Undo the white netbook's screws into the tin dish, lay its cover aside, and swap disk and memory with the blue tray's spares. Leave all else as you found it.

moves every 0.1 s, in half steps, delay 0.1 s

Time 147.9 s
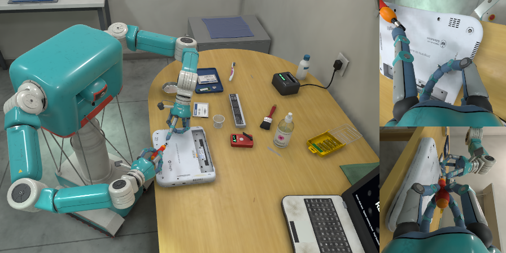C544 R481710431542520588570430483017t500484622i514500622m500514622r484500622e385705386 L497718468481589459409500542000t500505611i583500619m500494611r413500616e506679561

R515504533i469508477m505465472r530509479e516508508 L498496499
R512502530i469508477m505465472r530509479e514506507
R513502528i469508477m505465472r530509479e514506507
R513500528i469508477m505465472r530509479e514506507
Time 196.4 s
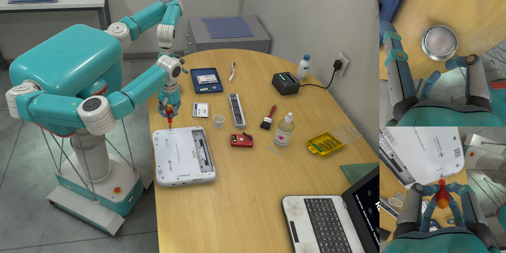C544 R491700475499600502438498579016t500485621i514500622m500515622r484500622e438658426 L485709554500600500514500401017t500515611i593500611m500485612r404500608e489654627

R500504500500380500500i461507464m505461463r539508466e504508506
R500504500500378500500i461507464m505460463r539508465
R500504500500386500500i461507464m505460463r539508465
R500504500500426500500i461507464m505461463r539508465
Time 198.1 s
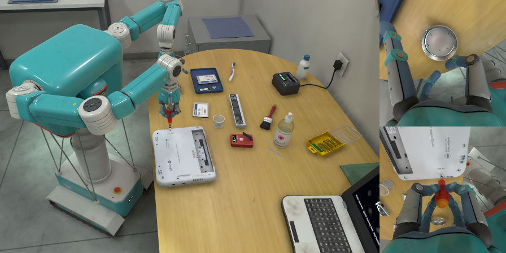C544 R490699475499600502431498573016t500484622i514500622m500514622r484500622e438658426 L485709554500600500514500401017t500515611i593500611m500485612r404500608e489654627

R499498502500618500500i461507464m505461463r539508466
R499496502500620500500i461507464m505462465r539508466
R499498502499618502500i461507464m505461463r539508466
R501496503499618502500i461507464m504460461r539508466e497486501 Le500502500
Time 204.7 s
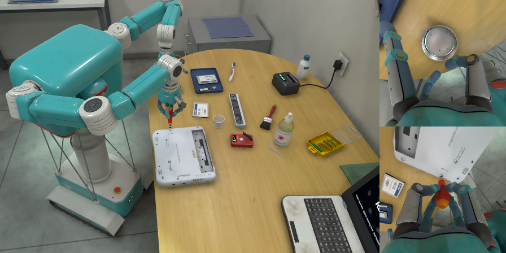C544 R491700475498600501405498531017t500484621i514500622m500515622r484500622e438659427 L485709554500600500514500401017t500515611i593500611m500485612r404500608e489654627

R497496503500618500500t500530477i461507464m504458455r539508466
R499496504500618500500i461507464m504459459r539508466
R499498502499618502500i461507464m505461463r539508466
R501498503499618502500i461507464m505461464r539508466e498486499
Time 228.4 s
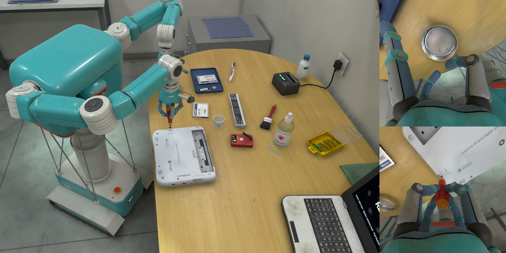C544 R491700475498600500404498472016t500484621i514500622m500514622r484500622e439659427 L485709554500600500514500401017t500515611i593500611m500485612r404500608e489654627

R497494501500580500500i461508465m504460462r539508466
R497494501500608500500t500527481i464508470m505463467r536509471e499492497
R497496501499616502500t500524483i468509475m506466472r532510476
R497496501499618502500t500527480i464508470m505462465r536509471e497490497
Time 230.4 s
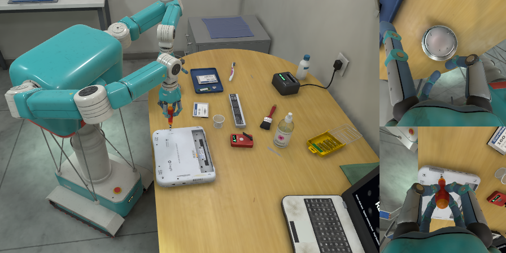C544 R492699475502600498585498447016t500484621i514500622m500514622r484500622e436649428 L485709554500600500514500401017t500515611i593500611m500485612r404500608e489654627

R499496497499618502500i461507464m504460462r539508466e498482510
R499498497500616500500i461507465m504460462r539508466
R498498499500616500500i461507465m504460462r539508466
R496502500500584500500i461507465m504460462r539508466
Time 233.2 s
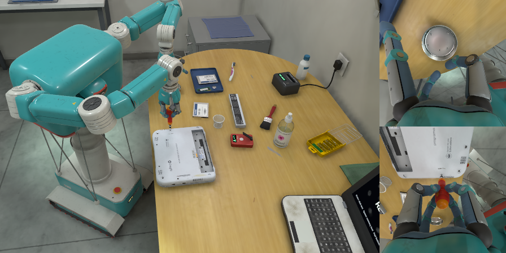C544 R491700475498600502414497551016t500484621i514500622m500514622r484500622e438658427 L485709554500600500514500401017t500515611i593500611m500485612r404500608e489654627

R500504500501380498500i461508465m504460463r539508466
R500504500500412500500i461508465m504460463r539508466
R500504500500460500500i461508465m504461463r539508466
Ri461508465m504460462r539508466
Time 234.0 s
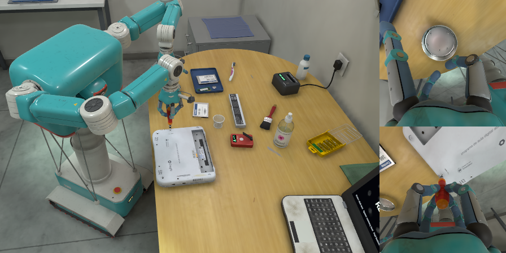C544 R491700475498600500404498472016t500484621i514500622m500514622r484500622e439659427 L485709554500600500514500401017t500515611i593500611m500485612r404500608e489654627

R498496499500500500500i461508465m504460462r539508466
R497494501500534500500i461508465m504460462r539508466
R497494501500580500500t500529478i462508466m504461463r539509467e497488497
R497494501500608500500t500524483i467509474m505466472r533510475
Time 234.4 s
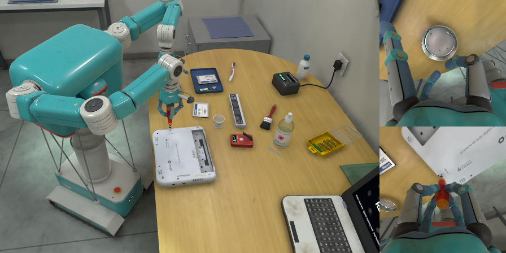C544 R491700475498600500402498482016t500484621i514500622m500514622r484500622e439659427 L485709554500600500514500401017t500515611i593500611m500485612r404500608e489654627

R497496501499616502500t500524484i468508475m505466472r533509476
R497498503499616502500t500527480i464508470m504461463r536508471
R499498504499618502500t500530478i461507465m504458455r539508467e497494497
R499496504500618500500t500530477i461507464m504458457r539508466
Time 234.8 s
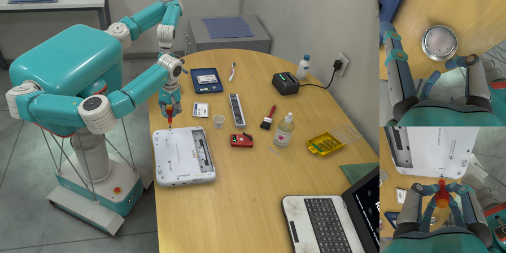C544 R491699475498600502420498560017t500484622i514500622m500514622r484500622e438658426 L485709554500600500514500401017t500515611i593500611m500485612r404500608e489654627

R499496502500618500500i461507464m504461463r539508466
R499496502499618502500i461507464m505461464r539508466e496486500
R499498502499618502500i461507465m504461463r539508466
R499496502499618502500i461507464m504460461r539508466
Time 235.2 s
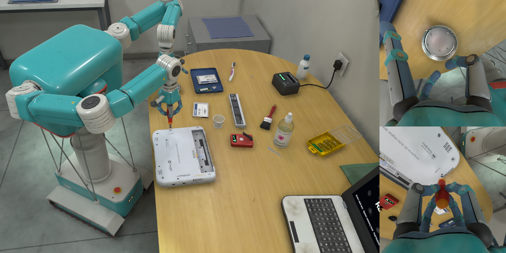C544 R491699475500600502494498600016t500484621i514500622m500514622r484500622e437655426 L485709554500600500514500401017t500515611i593500611m500485612r404500608e489654627

R499498502499618502500i461507464m504460461r539508466e497490501
R501498503500618500500i461507464m504460462r539508466
R501496503500618500500i461507464m504460462r539508466e497484503
R500498500499618502500i461507464m504460462r539508466
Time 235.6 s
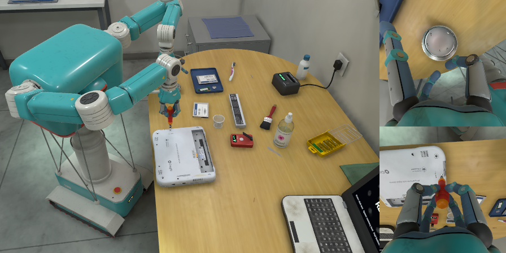C544 R491699476502600501573498569016t500484621i514500622m500514622r484500622e437653426 L485709554500600500514500401017t500515611i593500611m500485612r404500608e489654627

R501496498499618502500i461507464m504460462r539508466
R500498500500618500500i461507464m504460462r539508466e498484506
R500498500500618500500i461507464m504460462r539508466
R500496500499618502500i461507464m504460462r539508466
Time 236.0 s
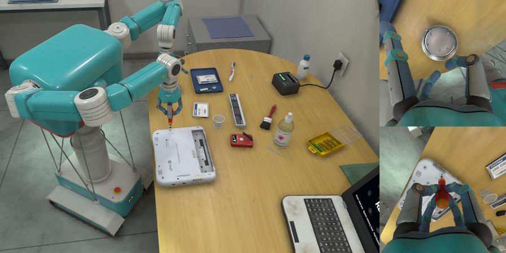C544 R492699475502600500599498488016t500484621i514500622m500514622r484500622e436650427 L485709554500600500514500401017t500515611i593500611m500485612r404500608e489654627

R498498499499618502500i461507464m504460462r539508466e497484507
R498496499500618500500i461507464m504460462r539508466
R498496499500618500500i461507464m504460462r539508466
R499498497499618502500i461507465m504460462r539508466e495484507
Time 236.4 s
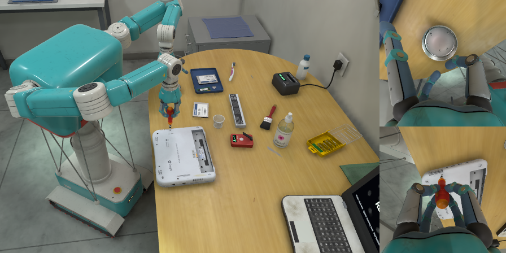C544 R492699475501600498555498416016t500484621i514500622m500514622r484500622e436646429 L485709554500600500514500401017t500515611i593500611m500485612r404500608e489654627

R498500499499616502500i461507465m504460462r539508466
R497502501498582499500i461507465m504460462r539508466
R498504499498534499500i461507464m504460462r539508466
R497506501500474500500t500527480i464508469m505463467r536509470
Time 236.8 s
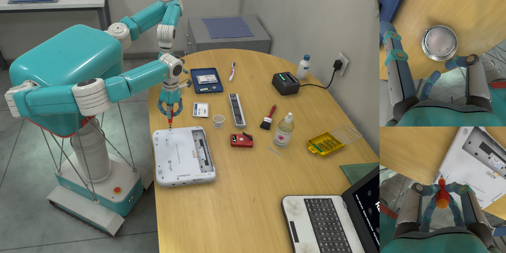C544 R492700474500600498480498402016t500484621i514500622m500514622r484500622e435643430 L485709554500600500514500401017t500515611i593500611m500485612r404500608e489654627

R499506502500418500500t500529478i462507465m504461463r539508467
R499506502500388500500i461507465m504460461r539508466e505520493
R499506502500378500500i461507465m504460461r539508466
R499506502500378500500i461507465m504460463r539508466e501514492
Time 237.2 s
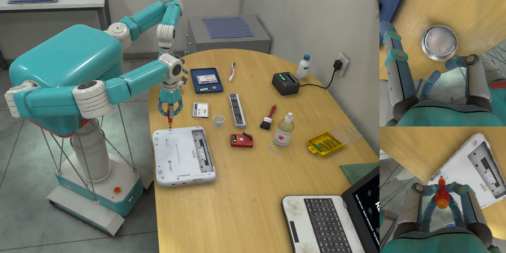C544 R492700475501600498525498403016t500484621i514500622m500514622r484500622e436646430 L485709554500600500514500401017t500515611i593500611m500485612r404500608e489654627

R497504501500378500500i461507465m504461463r539508466
R497504501500378500500i461507465m504460463r539508466
R497504501500378500500i461507465m504460462r539508466
R497504501501378498500i461507465m504460462r539508466
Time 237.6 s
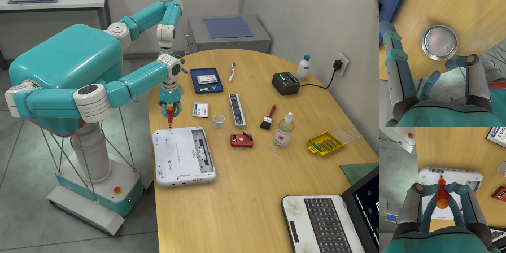C544 R492700475502600499591498458016t500484621i514500622m500514622r484500622e436648428 L485709554500600500514500401017t500515611i593500611m500485612r404500608e489654627

R497504503501378498500i461507465m504460462r539508466e501516492
R496504500500376500500i461507465m504460462r539508466
R496504500500376500500i461507465m504460462r539508466
R498504499501378498500i461507465m504460463r539508466e502518494
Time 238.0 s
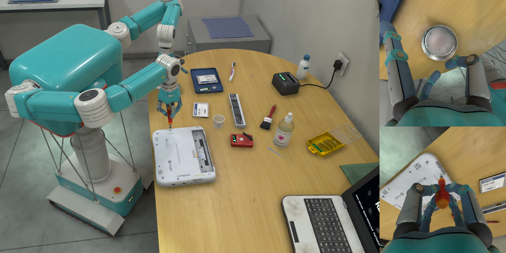C544 R491700476502600501590498543016t500484621i514500622m500514622r484500622e437652426 L485709554500600500514500401017t500515611i593500611m500485612r404500608e489654627

R498504499501378498500i461507465m504460462r539508466
R496504499498376499500i461508465m504460462r539508466
R498504499498378499500i461508465m504460462r539508466e503514499
R498504499501380498500i461508465m504460462r539508466
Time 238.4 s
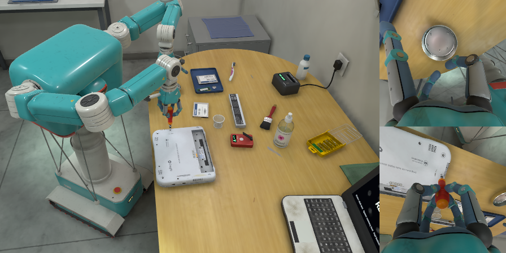C544 R491700475501600502523498597016t500484621i514500622m500514622r484500622e437655426 L485709554500600500514500401017t500515611i593500611m500485612r404500608e489654627

R498504499501378498500i461508465m504460462r539508466
R499504497500376500500i461508465m504460462r539508466e502514501
R499504497500378500500i461508465m504460462r539508466
R499504497501378498500i461508465m504460462r539508466
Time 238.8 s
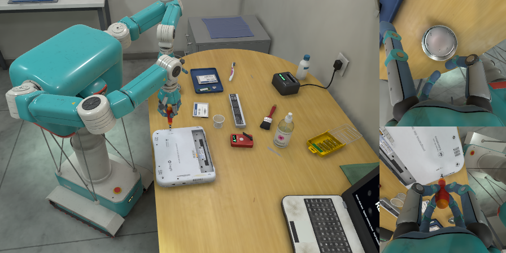C544 R491700475499600502440498580016t500484621i514500622m500514622r484500622e438657426 L485709554500600500514500401017t500515611i593500611m500485612r404500608e489654627

R499504497501378498500i461508465m504460462r539508466e505506504
R500504500500378500500i461508465m504460462r539508466
R502504501500380500500i461508465m504460462r539508466
R500502500500408500500i461508465m504460462r539508466
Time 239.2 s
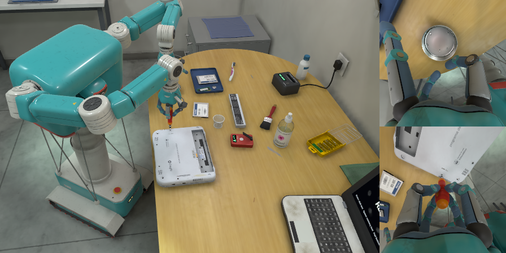C544 R491700475498600501400498505016t500484621i514500622m500514622r484500622e438658427 L485709554500600500514500401017t500515611i593500611m500485612r404500608e489654627

R498498499500450500500i461508465m504460463r539508466
R498496499501480498500i461508465m504460462r539508466
R498494499i462508465m504460462r539509466
R498490499500498500500t500524484i467509475m505465472r533510476
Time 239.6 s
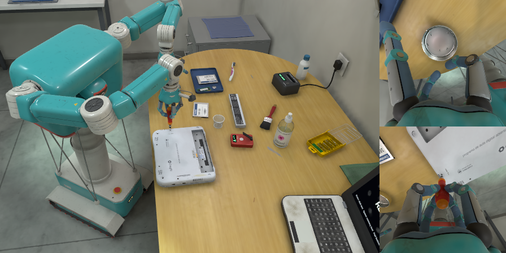C544 R491700475498600500407498462016t500484621i514500622m500514622r484500622e439659428 L485709554500600500514500401017t500515611i593500611m500485612r404500608e489654627

R499486502t500522486i470509479m506468476r530510480
R499484502i470509478m505466472r530510480
R498484499i470509478m505464469r530510480
R498486499i470509478m505464468r530510479
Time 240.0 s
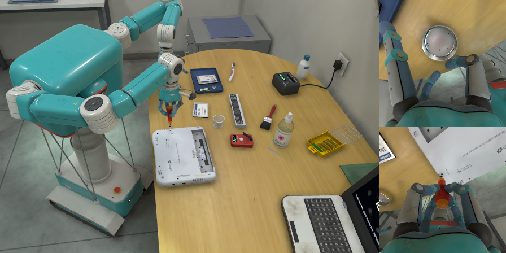C544 R491698475498600500408498461017t500484622i514500622m500515622r484500622e439658428 L485709554500600500514500401017t500515611i593500611m500485612r404500608e489654627

Ri470509478m505464469r530510479
Ri470509478m505464469r530510479
Ri470509478m505464469r530510479
Ri470509478m505464469r530510479
Ri470509478m505464469r530510479 Lt500503503i502500499m500497503r502500502
Ri470509478m505464469r530510479 Lt500518511i495500503m500482511r508500506
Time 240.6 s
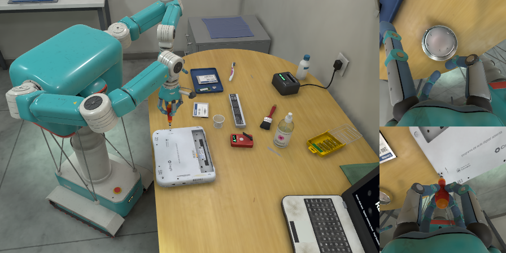C544 R491696475498600500408498462017t500484622i514500622m500514622r484500622e439658428 L485709554500600500514500401017t500515611i593500611m500485612r404500608e489654627

Ri470509478m505464469r530510479 Lt500539514i486500509m500461514r516500511
Ri470509478m505464469r530510479 Lt500548509i481500511m500451509r520500513
Ri470509478m505464469r530510479 Lt500539501i484500509m500458501r517500509
Ri470509478m505464469r530510479 Lt500523497
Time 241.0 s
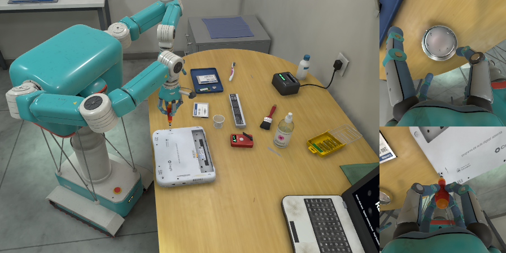C544 R491696475498600500408498461017t500484622i514500622m500514622r484500622e439658428 L485709554500600500514500401085t500550626i582500618m500452626r417500618e489654627

Ri470509478m505464469r530510479 Lr505500502
Ri470509478m505464469r530510479 Lt500503499
Ri470509478m505464469r530510479 Lt500499499i498500500m500501499r503500500
Ri470509478m505464469r530510479 Lt500489500i490500500m500510500r511500501
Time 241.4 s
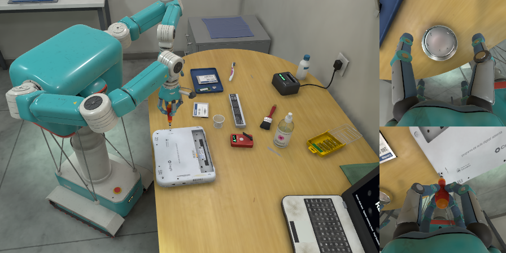C544 R491696475498600500408498461017t500484622i514500622m500514622r484500622e439658428 L485709554500600500514500401126t500573623i573500623m500427624r427500623e489654627

R499494502i470509478m505464469r530510479 Lt500488500i489500500m500511500r512500500
R499488502i470509478m505464469r530510479 Lt500489500i490500500m500511500r511500500
R497482501i470509478m505464469r530510479 Lt500493499i490500499m500510499r510500499
R497478503501504498500i470509478m505464469r530510479 Lt500494500i490500500m500510500r511500500
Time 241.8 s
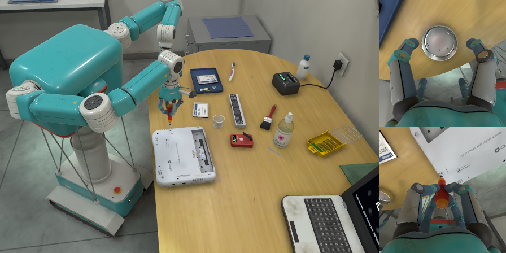C544 R491696475498600500408498462017t500484622i514500622m500514622r484500622e439657428 L485709554500600500514500401109t500561623i561500624m500439624r439500624e489654627

R495476509503510497500i470509478m505464469r530510479 Lt500495500i489500500m500511500r511500500
R492484516506516496500i470509478m505464469r530510479 Lt500495500i489500500m500511500r512500500
R489492524508522495500i470509478m505464469r530510479e495496492 Lt500494500i489500500m500511500r512500500
R488498527511526493500i470509478m505464469r530510479e497500486 Lt500492500i489500500m500511500r512500500
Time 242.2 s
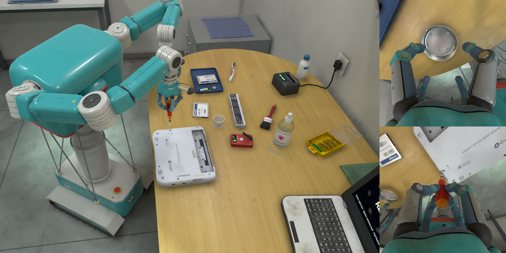C544 R490692477500600502405500468017t500484622i514500622m500514622r484500622e438656428 L485709554500600500514500401089t500554623i549500624m500451624r452500623e489654627

R487500529511528493500i470509478m505464469r530510479e494504487 Lt500492500i488500500m500512500r512500500
R487502529513528494500i470509478m505464469r530510479 Lt500491500i488500500m500512500r512500500
R488500527513528494500i470509478m505464469r530510479 Lt500491500i488500500m500513500r512500500
R488500527512528496500i470509478m505464469r530510479 Lt500488500i487500500m500513500r513500500
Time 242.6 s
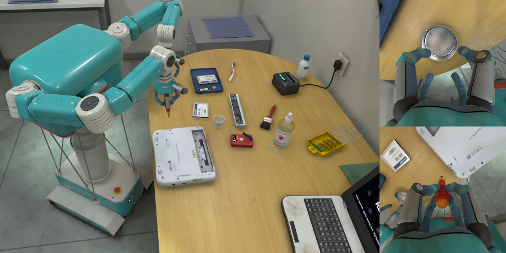C544 R488692483506599510401507488017t500484622i514500622m500514622r484500622e437656425 L485709554500600500514500401067t500544623i536500624m500464624r466500623e489654627

R489502530512528496500i470509478m505464469r530510479 Lt500488500i487500500m500513500r513500500
R489502530514528497500i470509478m505464469r530510479 Lt500488500i488500500m500506500r506500500
R487500529514528497500i470509478m505464469r530510479 Lt500488499i493500499m500507499r506500499
R487500529516528497500i470509478m505464469r530510479 Lt500488499i496500499
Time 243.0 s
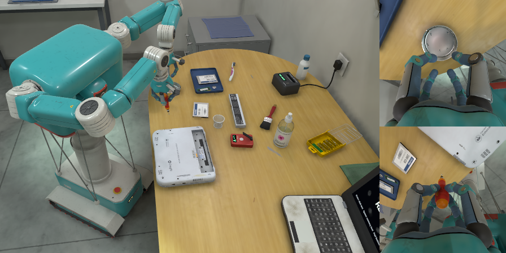C544 R486693489511598518401510510017t500484622i514500622m500514622r484500622e437658423 L485709554500600500514500401039t500530623i522500624m500478624r479500624e489654627

R487500529516526497500i470509478m505464469r530510479 Lt500495498i489500496m500512496r512500496
R488502527515526499500i470509478m505464469r530509479 Lt500501501i499500500m500501500r501500500
R488500527515526499500i470509478m505464469r530509479 Lt500498500i497500499m500504499r503500499
R487500529515526499500i470509478m505464469r530509479e498502495 Lt500487495i485500492m500515492r514500492
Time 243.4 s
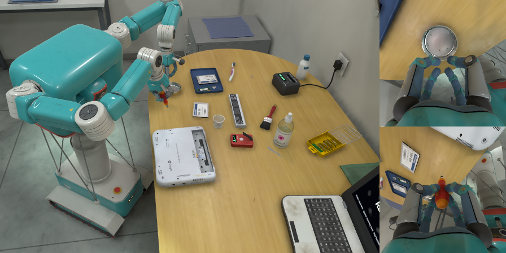C544 R483694495517595526405509530017t500484622i514500622m500514622r484500622e436660422 L485709554500600500514500401022t500521622i514500622m500485622r486500622e489654627

R487502529517526500500i470509478m505464469r530509479 Lt500496500i503500501m500498501r497500501
R487502529516526502500i470509478m505464469r530509479 Lt500497499i496500498m500504498r504500498
R489502528516526502500i470509478m505464469r530509479 Lt500504503i510500504m500491504r491500504
R489500530519526501500i470509478m505464469r530509479 Lt500503502
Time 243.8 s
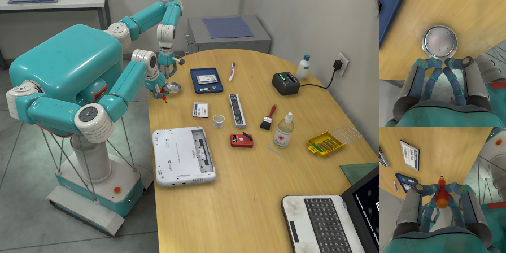C544 R481695502523591533413504549017t500484622i514500622m500514622r484500622e436662421 L485709554500600500514500401013t500515621i511500621m500489621r489500620e489654627

R487500529519526501500i470509478m505464469r530509479
R487500529518524503500i470509478m505464469r530509479 Li503500501
R488502527518524504500i470509478m505464469r530509479
R488502527520524503500i470509478m505464469r530509479
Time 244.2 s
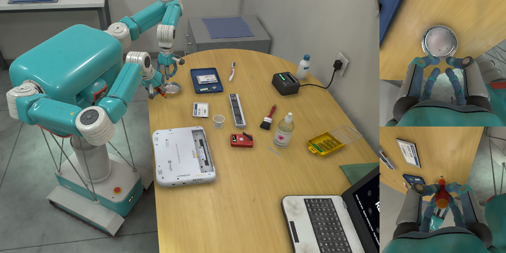C544 R479696508528587541424495565017t500484622i514500622m500514622r484500622e436664421 L485709554500600500514500401021t500518623i517500623m500483623r483500623e489654627

R489502530520524503500i470509478m505464469r530509479
R489502530519524505500i470509478m505464469r530509479
R487502529521522506500i470509478m505464469r530509479
R488500527521522506500i470509478m505464469r530509479
